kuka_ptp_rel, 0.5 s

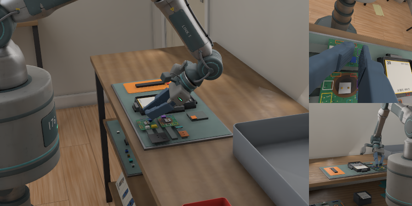R joints -11 65 84 12 81 -7, 443 128 53, -77 6 -63, -8 98 20, 13. Torso joints 232. Base. Camera 574 -1356 706, -7 92 -39, 100 6 -4

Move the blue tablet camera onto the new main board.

PTP_REL {A1 -3.15, A2 4.86, A3 -6.82, A4 -5.63, A5 8.33, A6 -2.64}
